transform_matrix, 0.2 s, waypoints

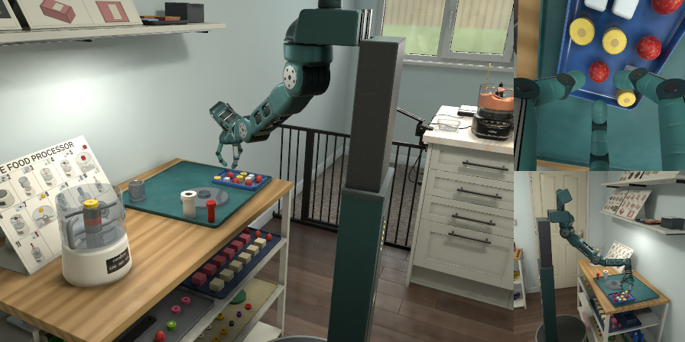R 489 -392 75, 0 0 -100, 24 97 0, 33, tips 0 -26 152, 22 13 151, -20 12 151. Base. Camera -258 1192 699, 35 -87 -35, -93 -38 2
matrix: -0.971 0.239 0.004 0.489 0.239 0.971 -0.002 -0.392 -0.004 -0.001 -1.000 0.075; gripper: 0.033; thumb: 0.000 -0.026 0.152; index: 0.022 0.013 0.151; middle: -0.020 0.012 0.151
base: 0.000 0.000 0.000

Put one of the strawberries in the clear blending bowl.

matrix: -0.971 0.239 -0.005 0.491 0.239 0.971 0.001 -0.392 0.005 0.000 -1.000 0.058; gripper: 0.038; thumb: 0.000 -0.027 0.152; index: 0.024 0.014 0.152; middle: -0.024 0.014 0.152
